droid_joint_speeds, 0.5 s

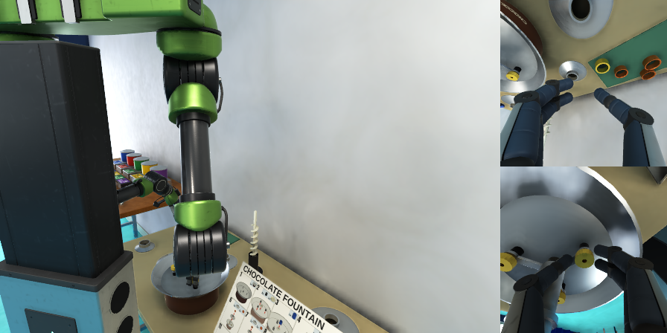R joints -24 -37 108 -12 -31 -151, 254 -135 132, -1 14 -99, -99 -11 0, 31, tips 0 -25 145, 12 23 147, -12 23 147. L joints -20 -3 97 -13 -47 -126, 524 27 231, 18 -41 -89, 94 34 3, 30, tips 0 24 145, 12 -23 147, -12 -23 146. Torso joints 800. Base. Camera -553 -490 810, 94 19 -28, 20 -98 2

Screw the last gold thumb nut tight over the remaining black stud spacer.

[-0.03, 0.00, 0.00, -0.10, -0.03, 0.15, 0.84, 0.000, 0.010, 0.001, 0.000, -0.011, 0.001, 0.000, -0.011, 0.001, 0.00, 0.00, 0.00, 0.00, 0.00, 0.00, 0.76, 0.000, 0.000, 0.000, 0.000, 0.000, 0.000, 0.000, 0.000, 0.000, 0.000, 0.000, 0.000, 0.000]
